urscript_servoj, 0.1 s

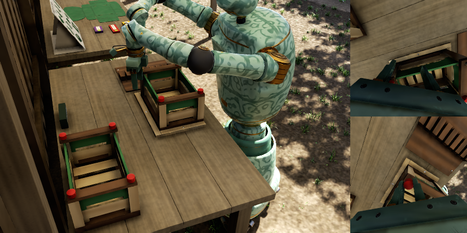R joints 134 38 -109 102 -100 104 -109, 508 -182 193, 0 0 -100, -71 -71 0, 23. L joints 119 5 -93 65 144 -117 70, 571 5 195, -1 0 -100, -51 -86 0, 66. Torso joints 218. Base. Camera 837 1157 869, -28 -76 -59, -94 35 0
servoj([2.3395, 0.6707, -1.9110, 1.7832, -1.7372, 1.8083, -1.8978]) # right
rq_move(202) # right
servoj([2.0807, 0.0894, -1.6188, 1.1418, 2.5203, -2.0467, 1.2147]) # left
rq_move(102) # left
set_torso([0.218])
set_base([0.000, 0.000, 0.0000])

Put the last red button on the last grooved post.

servoj([2.3276, 0.6733, -1.9118, 1.7880, -1.7421, 1.7955, -1.8883]) # right
rq_move(255) # right
set_base([0.000, 0.000, 0.0005])
